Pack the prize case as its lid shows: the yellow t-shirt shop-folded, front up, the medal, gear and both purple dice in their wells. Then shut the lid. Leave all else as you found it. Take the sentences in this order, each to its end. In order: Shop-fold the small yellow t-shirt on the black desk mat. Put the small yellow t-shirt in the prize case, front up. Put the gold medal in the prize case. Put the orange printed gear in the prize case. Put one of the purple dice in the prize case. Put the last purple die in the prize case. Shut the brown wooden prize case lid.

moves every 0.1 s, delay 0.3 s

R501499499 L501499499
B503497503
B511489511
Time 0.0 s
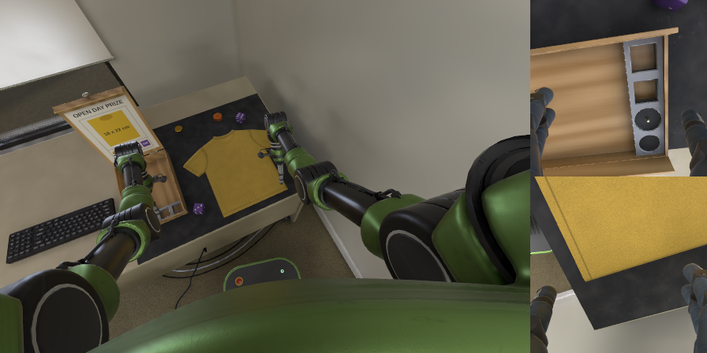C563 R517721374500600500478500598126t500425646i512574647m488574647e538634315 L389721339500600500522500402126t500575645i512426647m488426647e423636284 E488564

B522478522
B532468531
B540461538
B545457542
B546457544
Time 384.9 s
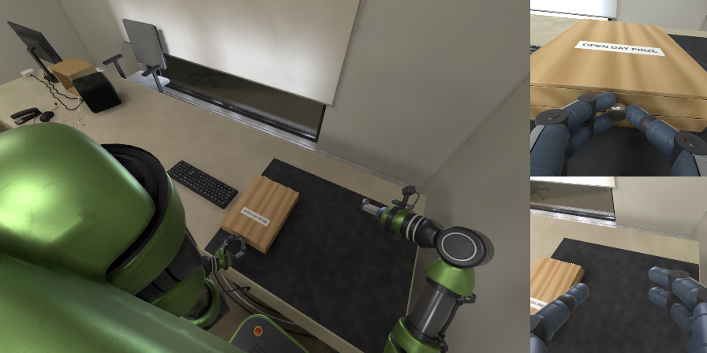C552 R580640335513565575598500482062t500460645i512539647m488539647e558656229 L468745352549534580586500448011t500516645i512488647m488487646e458658274 E535552

Lt500504500i500495500m500496500
Lt500511500i500485500m500488501
Lt500515500i500479500m500486501
L500500499t500510500i500479499
Li500484499m500493500
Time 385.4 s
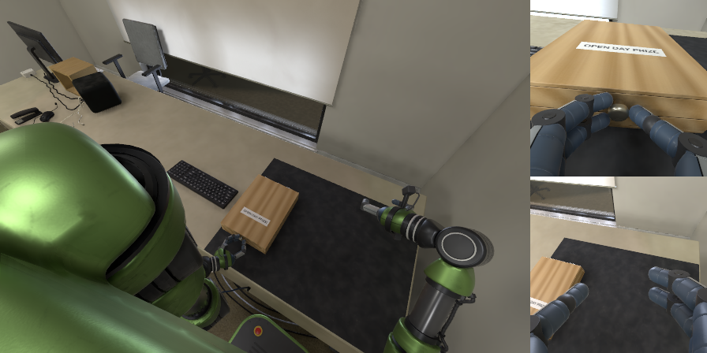C552 R580640335513565575598500482062t500460645i512539647m488539647e558656229 L468745352548534581586501449019t500520645i512485646m488484646e458658274 E535552

Li500493499
Li500503501
Li500507501
hold
Li500505500
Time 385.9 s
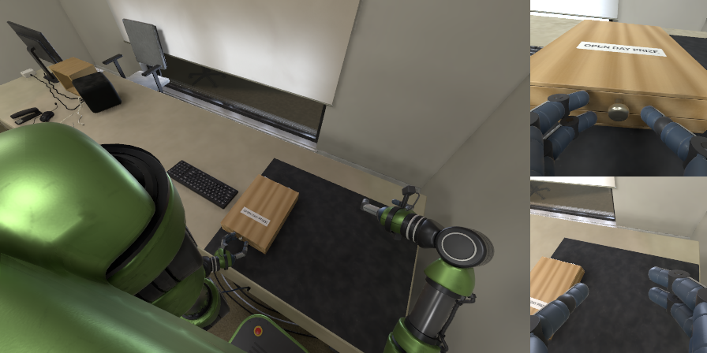C552 R580640335513565575598500482062t500460645i512539647m488539647e558656229 L468745352548534581586501449048t500532646i512463646m488470647e458658274 E535552

hold
L500499499i500502500
hold
L499499498
L499499498
L499499497
L499498497
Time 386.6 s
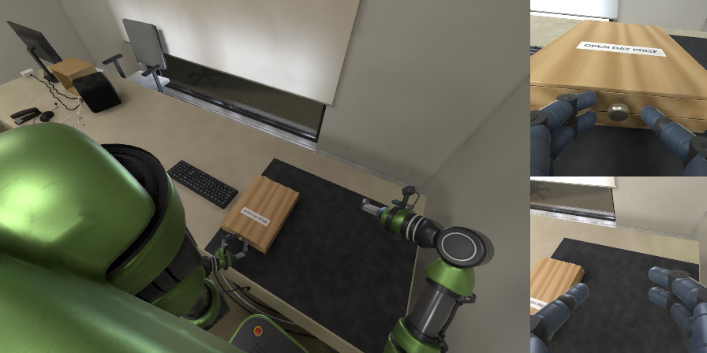C552 R580640335513565575598500482062t500460645i512539647m488539647e558656229 L468745352548534581586500449045t500532646i512470647m488470647e458658274 E535552

L499498497t500502500i500498500m500498500
L498498496
L497498495t500503500i500496500m500497500
L496498493t500504500i500496500m500496500
L495497491499500500500t500503500
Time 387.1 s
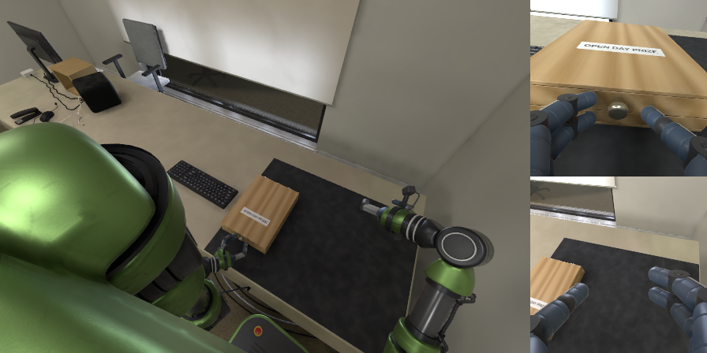C552 R580640335513565575598500482062t500460645i512539647m488539647e558656229 L467745351548534581586500449046t500533646i512470647m488469647e459658273 E535552

L494496489t500507500i500493500m500493500
L493495487t500503500i500497500m500496500
L492493485499499501500t500510500i500489500m500489500
L492491485499499501500t500503500i500497500m500497500
L492489486498499502500t500510500i500489500m500490500
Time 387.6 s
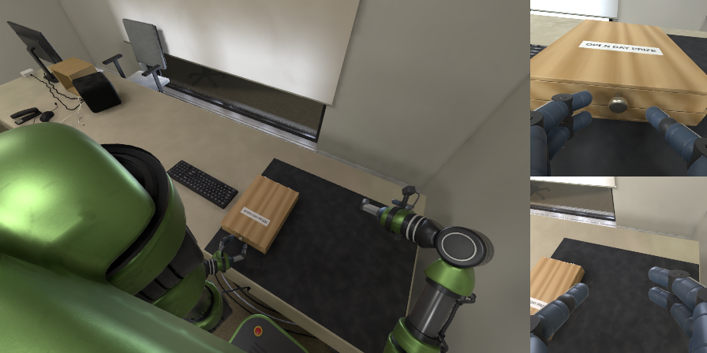C552 R580640335513565575598500482062t500460645i512539647m488539647e558656229 L465744348548535581586500449059t500539646i512463647m488463647e461658271 E535552

L493488488t500503500i500497500m500497500
L493486491496500502500t500510500i500489500m500489500
L494485493495500502500t500503500i500497500m500497500
L494482495494500503500t500510500i500489500m500489500
L495480495494500504500t500503500i500496500m500496500
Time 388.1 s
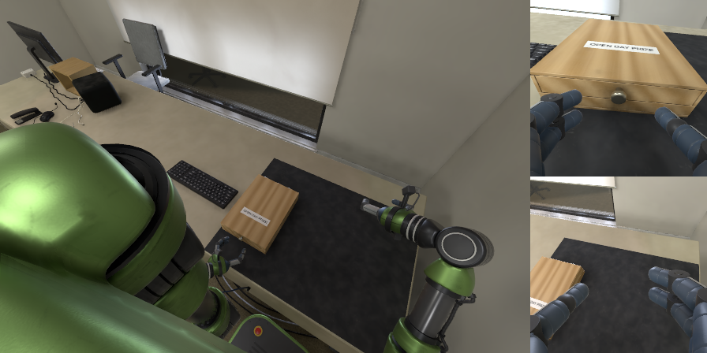C552 R580640335513565575598500482062t500460645i512539647m488539647e558656229 L463741343547537580586500450075t500547646i512454647m488454647e465658268 E535552

L495478496494500504500t500511500i500489500m500489500
L495476496494500504500t500505500i500496500m500496500
L495474497494500504500t500512500i500489500m500489500
L494472498494500504500t500513500i500488500m500488500
L495470498494500503500m500489500
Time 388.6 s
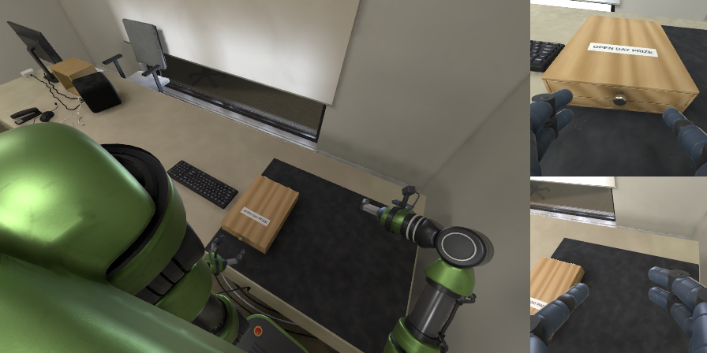C552 R580640335513565575598500482062t500460645i512539647m488539647e558656229 L461734342545545577586500449097t500558646i512443647m488443647e471657263 E535552

L494468499494500503500t500509499i500490499m500490499
L495466499494500503500
L494465501494500504500i500497500
L494466501494500504500t500501500
L495468502494500503500
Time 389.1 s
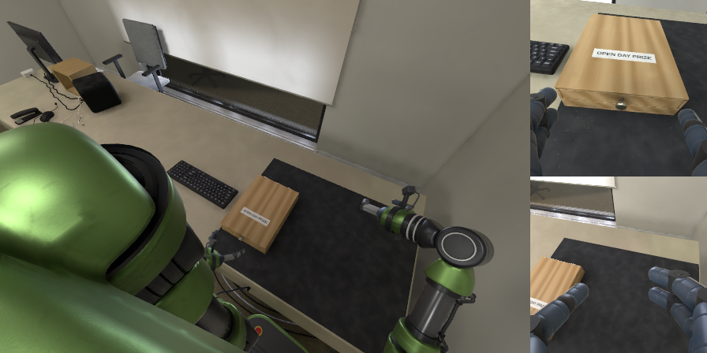C552 R580640335513565575598500482062t500460645i512539647m488539647e558656229 L458722341542555572586500449126t500574645i512427646m488427646e477655257 E535552

L495471502495500502500
L496475502496500502500
L497479502
L498484501498500501500
L498489501
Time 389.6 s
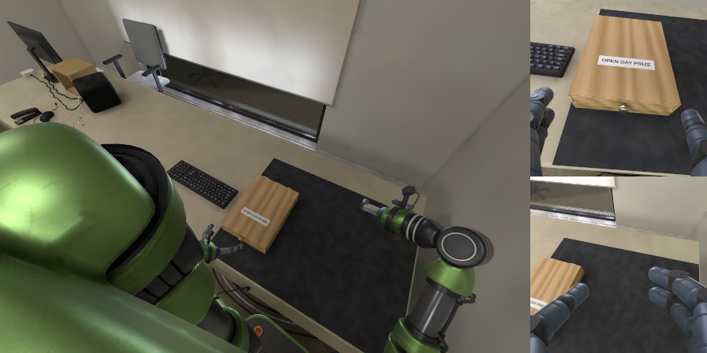C552 R580640335513565575598500482062t500460645i512539647m488539647e558656229 L456711342540562568586500449126t500575645i512426647m488425646e478654254 E535552

hold
hold
hold
hold
hold
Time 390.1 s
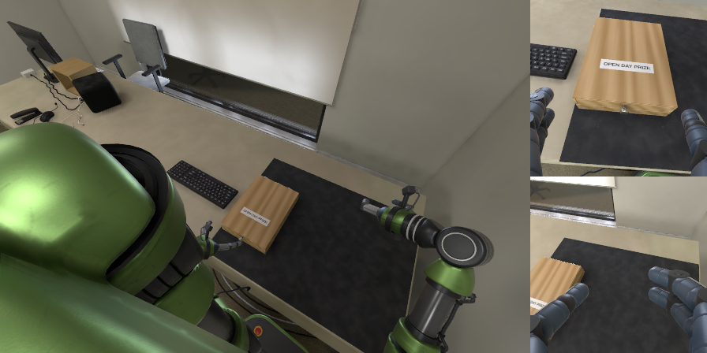C552 R580640335513565575598500482062t500460645i512539647m488539647e558656229 L456706343539564566586500449126t500575645i512426647m488425646e478654254 E535552

hold
hold
L499500500
hold
hold
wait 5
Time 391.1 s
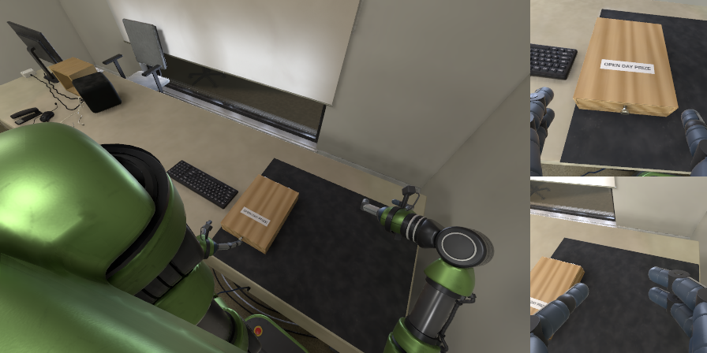C552 R580640335513565575598500482062t500460645i512539647m488539647e558656229 L456707343539564566586500449126t500575645i512426647m488425646e478654254 E535552

hold
hold
hold
hold
hold
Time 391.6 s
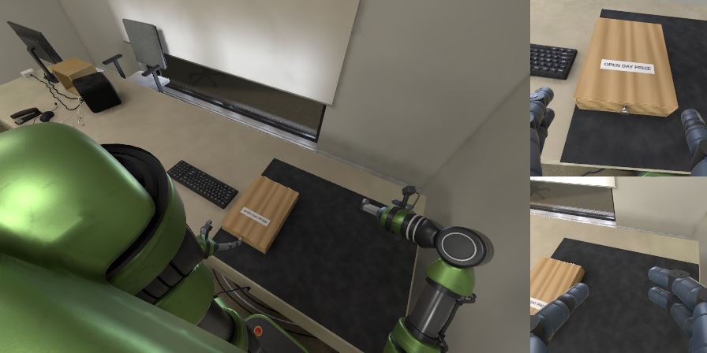C552 R580640335513565575598500482062t500460645i512539647m488539647e558656229 L456707343539564566586500449126t500575645i512426647m488425646e478654254 E535552

done
